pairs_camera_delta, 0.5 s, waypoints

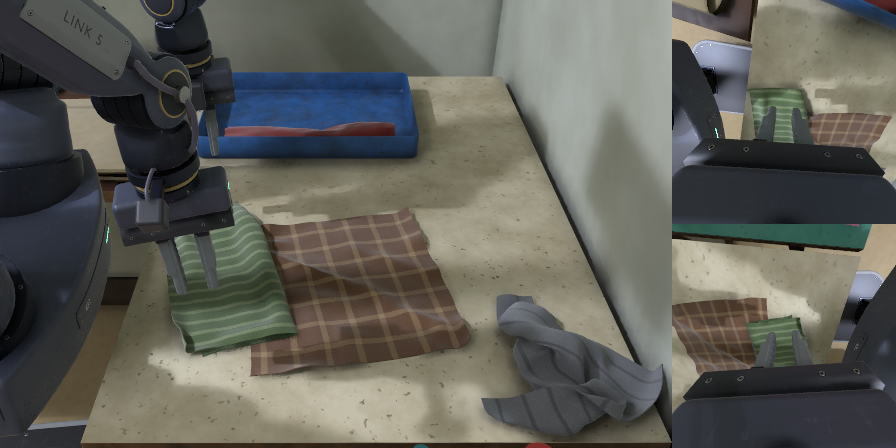R -152 59 752, 10 81 58, -98 19 -9, 22. L -190 -110 984, 4 81 59, 98 -14 13, 22. Base. Camera 611, 0 -81 -59

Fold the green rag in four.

R: position x=-31 y=+45 z=+55 rotation rx=-0.4 ry=-9.2 rz=+0.9 grip=+10 | L: position x=-54 y=+78 z=+22 rotation rx=-0.1 ry=-5.7 rz=-1.5 grip=+16
